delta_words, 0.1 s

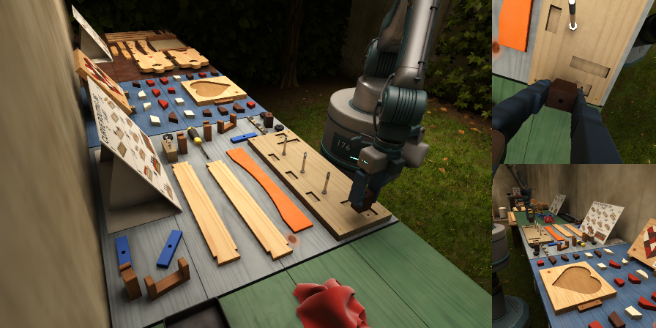R 329 508 591, -1 100 0, 89 1 46, 39. Base. Camera 597, 2 58 82, 100 -3 0

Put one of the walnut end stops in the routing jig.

R right 31 down 5 away 15 cw 1 close 39 B500500500
